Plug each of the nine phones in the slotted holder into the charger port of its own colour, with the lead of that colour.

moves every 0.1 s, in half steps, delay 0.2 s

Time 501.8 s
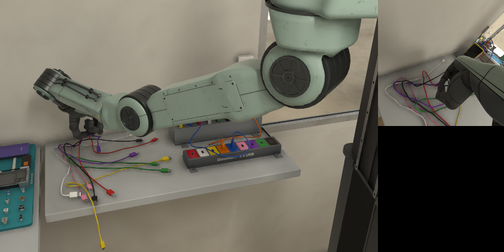C528 R417672548488599505571505571000t523549628i525561630m508554575r487552567e475610470

hold
hold
hold
R499496499503498497500
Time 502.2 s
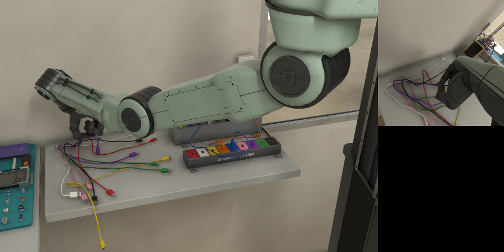C528 R417673547487599504571507570000t523549628i525561630m508554575r487552567e475611470

R500494497508498494500
R497490495512498489500
R494490492513498488500
R492488491515500486500
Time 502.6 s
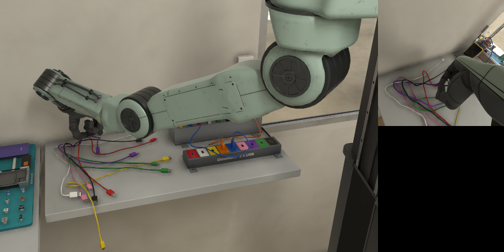C528 R417672547489599506571503571000t523549628i525561630m508554575r487552567e474611469

R494492486513500485500
R495498485509500490500
R495504485507500495500
R496510486501502499500
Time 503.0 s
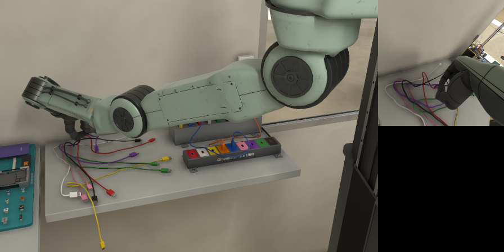C528 R416670546499599516570489571000t523549628i525561630m508554575r487552567e470608465

R499514489499502501500
R500516494496502504500
R500518497
R500508500497500503500
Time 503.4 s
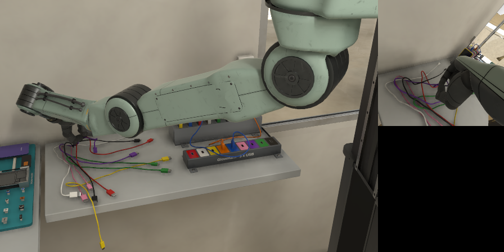C528 R415672543501598519570486570000t523549628i525561630m508554575r487552567e469608464

R500506500
R501504501499500501500
hold
hold
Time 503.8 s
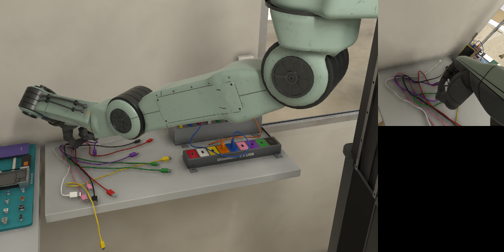C528 R415675542499599516571489570000t523549628i525561630m508554575r487552567e469608464

hold
hold
hold
hold
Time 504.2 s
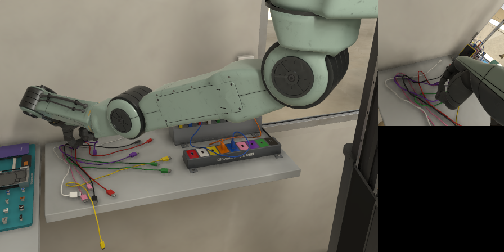C528 R415675542499599516571489570000t523549628i525561630m508554575r487552567e469608464

hold
hold
hold
hold
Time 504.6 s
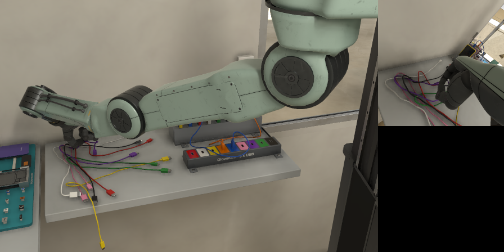C528 R415675542499599516571489570000t523549628i525561630m508554575r487552567e469608464

hold
hold
hold
hold
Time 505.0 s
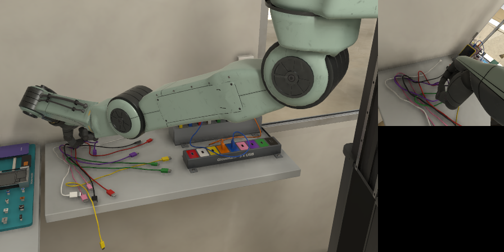C528 R415675542499599516571489570000t523549628i525561630m508554575r487552567e469608464

hold
hold
hold
R501502496
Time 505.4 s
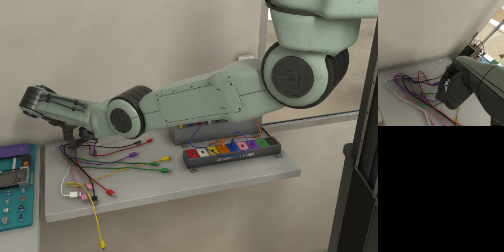C528 R415675542499599516571489570000t523549628i525561630m508554575r487552567e469608464

R501506493499498501500
R501512490
R501516487497496503500
R501522484496494504500
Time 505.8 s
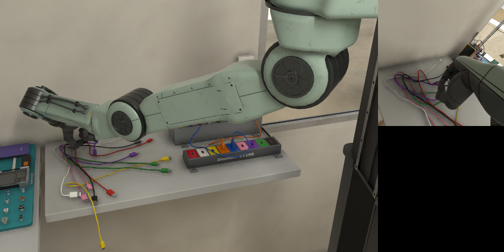C528 R415675542498599516570490570000t523549628i525561630m508554575r487552567e470610463

R502526483496496504500
R502526486493496505500
R502526486493496505500
R502522489496496504500
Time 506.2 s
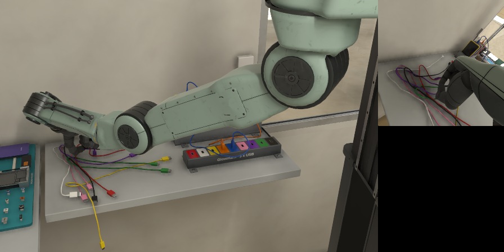C528 R415680538495599513568494573000t523549628i525561630m508554575r487552567e473617461

R501518490496496504500
R501512493
R501508496
hold
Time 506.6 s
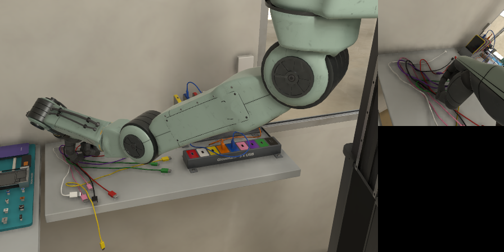C528 R415685536492599509566499575000t523549628i525561630m508554575r487552567e476622460

hold
hold
R503502500497500503500
R503504500495502506500
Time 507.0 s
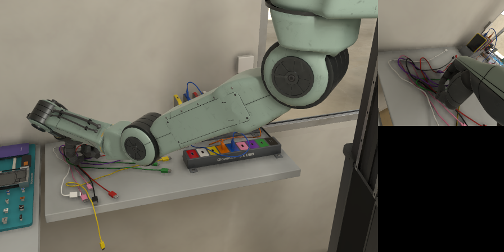C528 R416686535491599508566499575000t523549628i525561630m508554575r487552567e477622459

R503506503492502506500
R503506508491500508500
R504508514492496506500
R505508518495494506500
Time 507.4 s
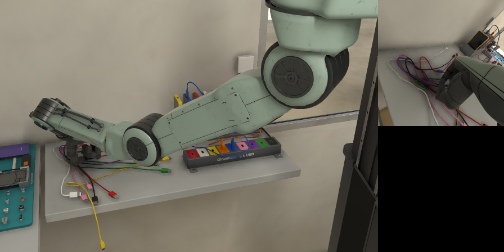C528 R416687535488599505567504574000t523549628i525561630m508554575r487552567e478623460

R504504522499492501500
R504502525503490497500
R503498527507488495500
R504498525510486495500
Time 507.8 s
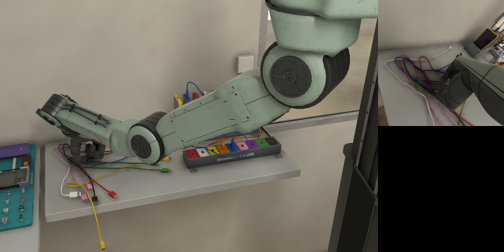C528 R417689539484599500563510577000t523549628i525561630m508554575r487552567e480623463

R503498521510486495500
R502500515507490495500
R502498510505492497500
R500500506
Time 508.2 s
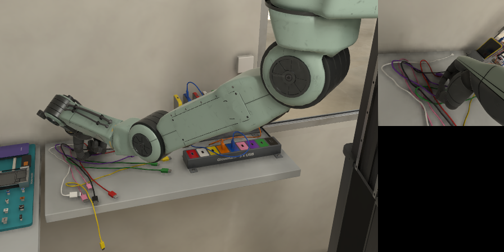C528 R418688544488599504555503583000t523549628i525561630m508554575r487552567e481624464

R500500503501498499500
R499498501
hold
hold
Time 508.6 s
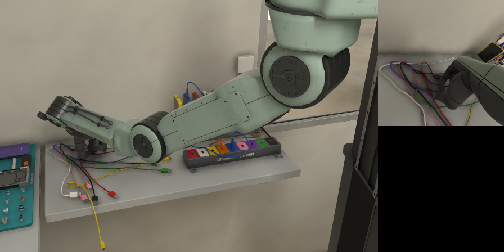C528 R418688546490599506552500585000t523549628i525561630m508554575r487552567e481624464

hold
R501500499t505528480i507474479
Rt503520486i504482486m500500502r500499503
Rt501503496i501499496m500499509r500497507
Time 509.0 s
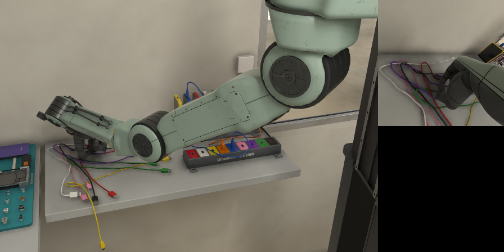C528 R418688546490599506552500585000t523549628i525561630m508554575r487552567e481624464

Rt500490501i499512500m500500509r500499509
R500496500t499488501i498514501m500499511r500499507
R500494500t500488502i497514502r500499506
R503490500500496500500t500495500i499506501
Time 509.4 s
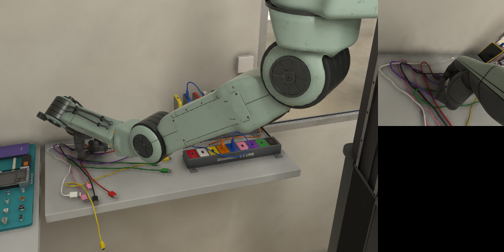C528 R418688546490599506552500585000t522547627i526565629m508553583r487549573e481624464

R504484501500490500500i500501500r500499503
R504482504501482499500t500501500i500498500
R507480507501472496500t500501500
R512480508501462496500
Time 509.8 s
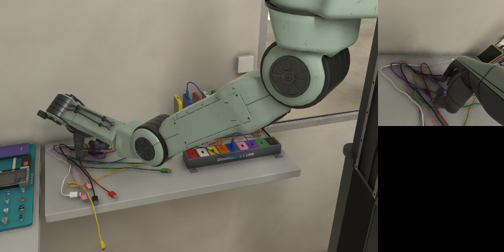C528 R418686546490599506549500587009t522537629i524577631m508552589r487548579e483626463

R513482509501452496500
R513488512502444494500
R513492512504438493500
R515496513502438491500
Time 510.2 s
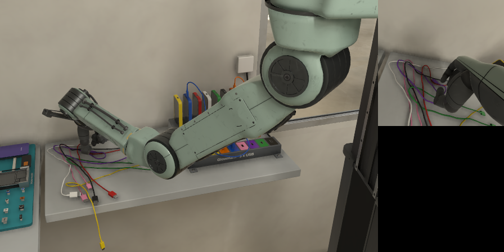C528 R421682548492600504522498598007t522537629i524575631m508552589r487548580e490634462

R515496513502440491500
R513496512504440493500
R515496510504440493500
R515496510502440491500
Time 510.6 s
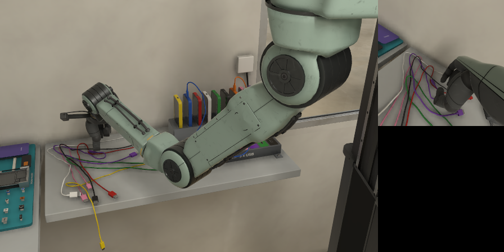C528 R424680551497600504475496597007t522537629i524575631m508552589r487548580e499640462

R513496512502438491500
R513496512504438493500
R513498512504440493500
R513500509507440493500
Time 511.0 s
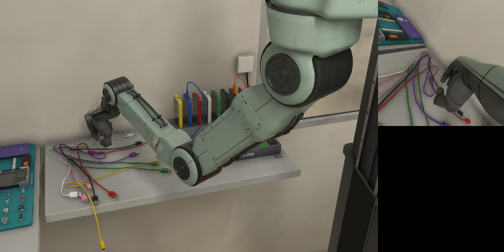C528 R427679553501600506433496574007t522537629i524575631m508552589r487548580e505641467

R513500509508438494500
R513502509508438494500
R512504508510440495500
R509504508511444499500
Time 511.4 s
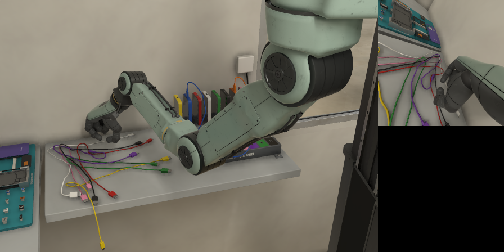C528 R430679556503599513407498536007t522537629i524575631m508552589r487548580e507638473

R507504507510452498500
R506502505508464500500
R504502504506474500500
R503502503503484500500
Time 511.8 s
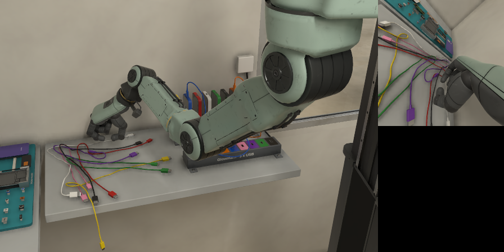C528 R432680558498598521400499494007t522537629i524575631m508552589r487548580e508632480

R503500500501492499500
hold
hold
hold
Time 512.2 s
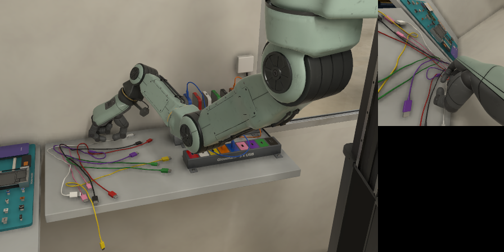C528 R433680559495597524402500480007t522537629i524575631m508552589r487548580e508630483

R498504496
R498506493500498500500
R495510490497494500500
R494514486497494500500
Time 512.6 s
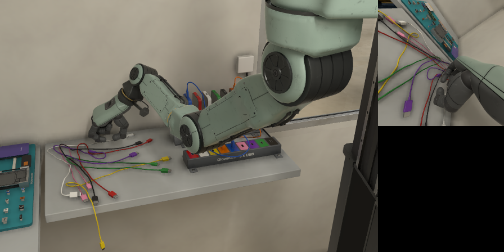C528 R432681558495597524402500479007t522537629i524575631m508552589r487548580e508630482

R492520485497494500500
R491524484496494499500
R491524484497494500500
R492524485499494499500
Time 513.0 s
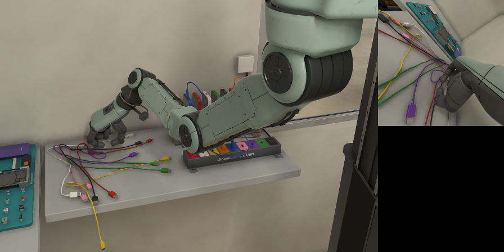C528 R431685555494598521403500475007t522537629i524575631m508552589r487548580e507630482

R494522489
R495514493
R498510496
R499506499
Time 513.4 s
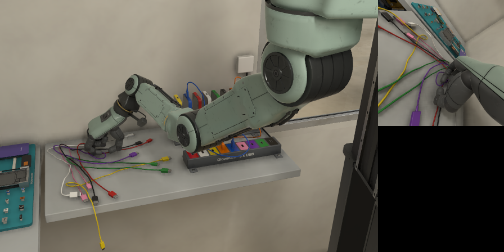C528 R429690552495598520404500472007t522537629i524575631m508552589r487548580e506629482

hold
hold
R500500500i500498500
Rt500503500i501495500
Ri501495500
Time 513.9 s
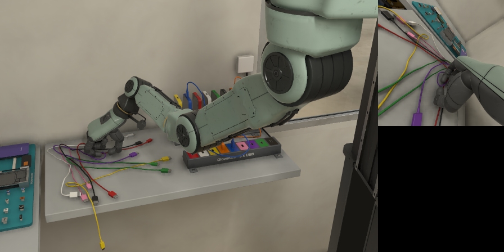C528 R429691552494598520404500472007t522537629i524575631m508552589r487548580e506629482

Rt500503500i501495500
Rt500503500i501495500
Rt500503500i501495500
Rt499503500i500495500
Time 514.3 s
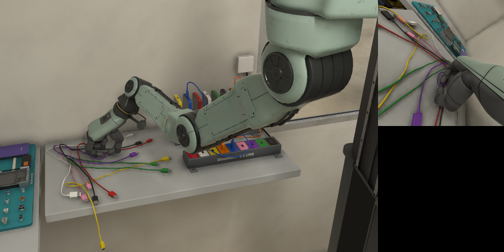C528 R429691552494598520404500472001t523540629i525570631m508552589r487548580e506629482

Rt500504500i500495500
Rt500504500i500495499
Rt500505500i501495499
Rt500505500i501496499
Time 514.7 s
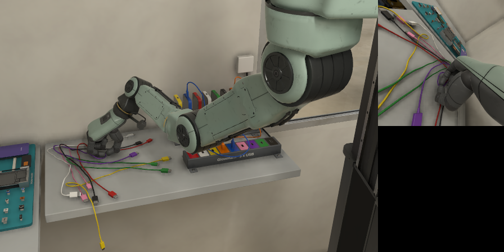C528 R429691552494598520404500472000t522544629i525564631m508552589r487548580e506629482

Rt500505500
Rt500503499i500499499
Rt501512493i502488492m500500499r500500498
Rt504523484i505478483m500500496r500500496
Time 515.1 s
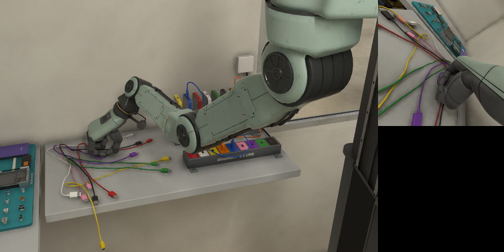C528 R429691552494598520404500472000t522547630i526562632m508552589r487548580e506629482

Rt506531476i507472475
Rm500500496r500500496
Rm500500496r500500497
Rm500500496r500500497
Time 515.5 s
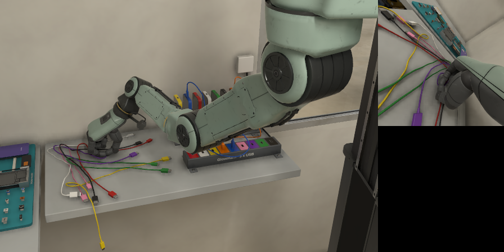C528 R429691552494598520404500472000t523548630i525561631m508552585r487548576e506629482

R501496499m500500496r500500497
R501492496m500500496r500501497
R504490490499502501500m500500496r500501497
R505486486497504500500m500500497r500501497
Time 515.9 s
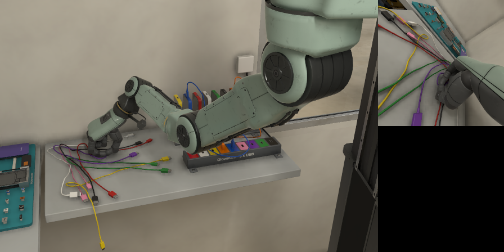C528 R429690552494598520404500472000t523548630i525561631m509553581r487548572e506630482

R507484483499506499500m500501497r500501497
R507484480499506499500
R507486477496506499500m500501499r500502498
R507488480496508499500
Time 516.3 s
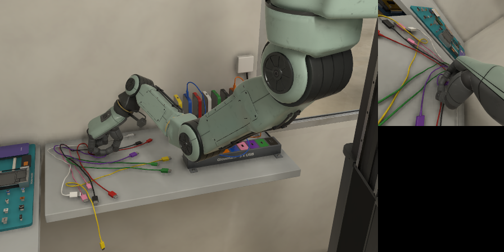C528 R430687548495598519403500475000t522548630i525561631m509553576r487550569e507633479

R505494486
R502498491497502500500
R501498496
R501498499500502500500
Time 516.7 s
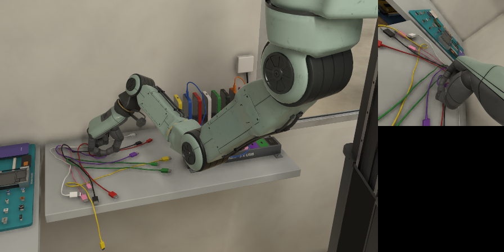C528 R431685544496598517402500479000t522548630i525561631m509554576r487552567e509637475

hold
R500500500
hold
hold
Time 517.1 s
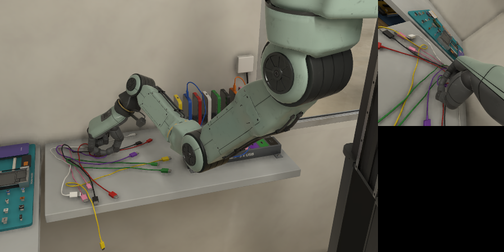C528 R432685544496598517402500480000t522548630i525561631m509554576r487552567e509638474

R500496500500502500500
R501490499503508500500
R501484499506516500500
R500478500507522501500
R501476501507534501500
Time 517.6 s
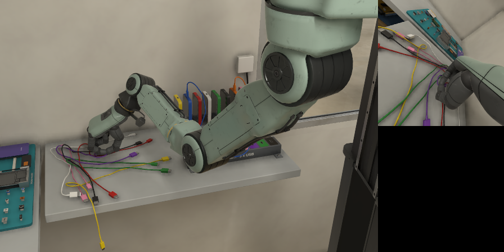C528 R432684544497598518401500483000t522548630i525561631m509554576r487552567e510639473

R501480501506544500500
R504484501504554498500
R504488501503560500500
R506492500503564500500
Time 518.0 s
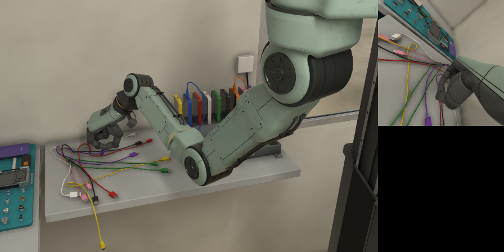C528 R432679545502597522400500508000t522548630i525561631m509554576r487552567e511644467

R506494500501566499500
R508496500501568499500
R508496500500568500500
R508498500500566500500
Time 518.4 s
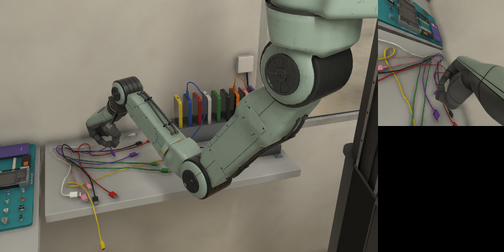C528 R434677545513597519416500554000t522548630i525561631m509554576r487552567e509647460

R510500501500566500500
R508502500499568501500
R508504500499568504500
R510504501499566504500
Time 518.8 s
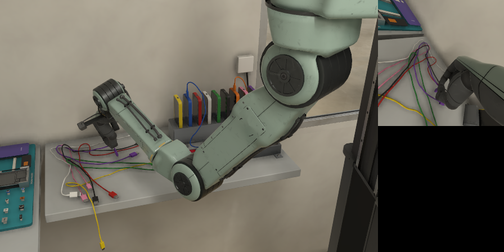C528 R437677544519598510454500589000t522548630i525561631m509554576r487552567e503645458

R510506501499564504500
R510512501500560506500
R510516501502554510500
R509516502503544511500
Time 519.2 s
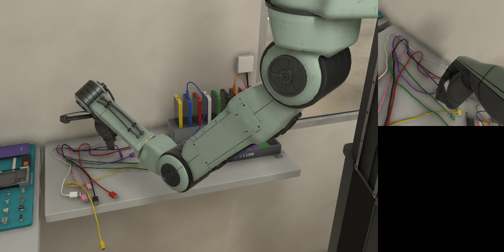C528 R439678544518598499504500600000t522548630i525561631m509554576r487552567e496640460

R507518501502532510500
R504514501502522507500
R503508500502512504500
R500504500500506503500
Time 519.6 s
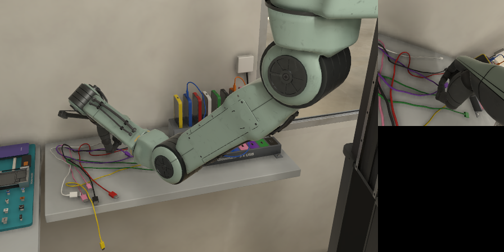C528 R440682544509600496537500593000t522548630i525561631m509554576r487552567e493636462

R500502500
hold
hold
hold
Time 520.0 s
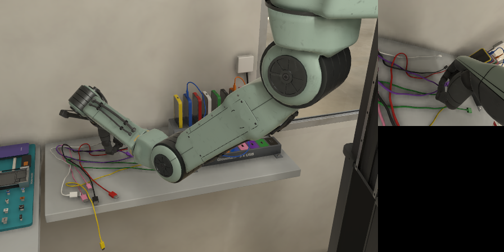C528 R440683544506600496543501590000t522548630i525561631m509554576r487552567e493636462

R500504500501494501500
R497506500502486504500
R493510502500476506500
R490516505502466507500
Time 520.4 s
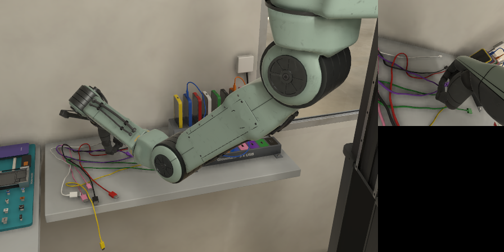C528 R440683545506600497542500591000t522548630i525561631m509554576r487552567e493637462

R491522508503458511500
R489522506504452514500
R490518505501454514500
R492514503502462513500
